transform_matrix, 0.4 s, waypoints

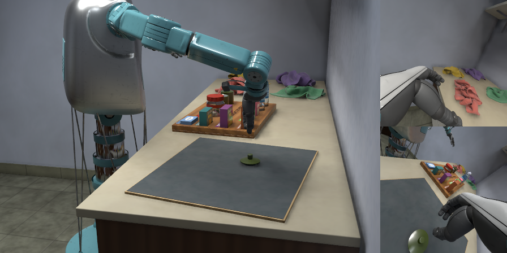R 353 -581 115, 0 1 -100, 40 92 1, 30, tips 15 24 125, 24 69 126, 6 69 125. L 428 429 218, 71 -41 -57, -50 -86 0, 91, tips 15 6 124, 21 -99 125, 4 -100 125. Base. Camera -186 -1720 484, 28 92 -28, 95 -30 -2
right matrix: -0.918 0.396 0.000 0.353 0.396 0.918 0.009 -0.581 0.004 0.008 -1.000 0.115; gripper: 0.030; thumb: 0.015 0.024 0.125; index: 0.024 0.069 0.126; middle: 0.006 0.069 0.125
left matrix: 0.494 -0.502 0.710 0.428 -0.287 -0.865 -0.412 0.429 0.821 -0.001 -0.571 0.218; gripper: 0.091; thumb: 0.015 0.006 0.124; index: 0.021 -0.099 0.125; middle: 0.004 -0.100 0.125
base: 0.000 0.000 0.000

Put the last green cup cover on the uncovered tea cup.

right matrix: -0.856 0.516 0.004 0.346 0.516 0.856 0.003 -0.610 -0.002 0.004 -1.000 0.067; thumb: 0.015 0.024 0.124
left matrix: 0.494 -0.501 0.710 0.428 -0.287 -0.865 -0.411 0.429 0.821 -0.001 -0.571 0.218; thumb: 0.014 0.006 0.124; index: 0.021 -0.100 0.125
